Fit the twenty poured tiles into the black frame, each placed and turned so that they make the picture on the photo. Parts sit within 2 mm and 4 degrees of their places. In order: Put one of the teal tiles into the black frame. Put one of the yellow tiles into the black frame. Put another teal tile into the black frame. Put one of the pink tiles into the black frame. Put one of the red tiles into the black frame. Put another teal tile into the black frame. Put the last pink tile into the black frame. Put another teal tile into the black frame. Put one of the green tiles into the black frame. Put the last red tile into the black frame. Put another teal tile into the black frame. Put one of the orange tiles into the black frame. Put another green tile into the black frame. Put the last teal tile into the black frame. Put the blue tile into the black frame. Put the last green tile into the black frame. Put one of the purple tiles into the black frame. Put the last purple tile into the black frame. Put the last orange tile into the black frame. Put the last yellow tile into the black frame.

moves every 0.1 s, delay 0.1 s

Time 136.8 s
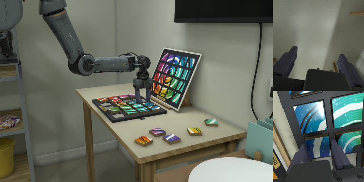C516 R511618586500600500409500458054e442556530 L335583581500600500591500543094e309549500

R500485500
R503481495499498500500
R508486487499495500500
R514492476498491499508
R520495464497487498500
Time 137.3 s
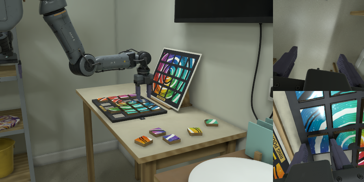C516 R512611583500600500411500454054e445556527 L335583581500600500591500543094e309549500

R527495455496483497500
R532496449495481497500
R535497447495480497500
R537498448496479496500
R538498449496479495500
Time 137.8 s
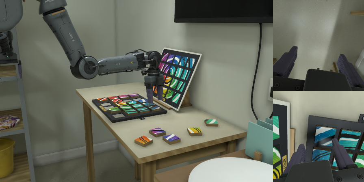C516 R528609559507600493431500428062e449557515 L335583581500600500591500543094e309549500

R539498450496480494500
R542498452496480493500
R545499454496480492500
R547500457497481492500
R550501461498482491500
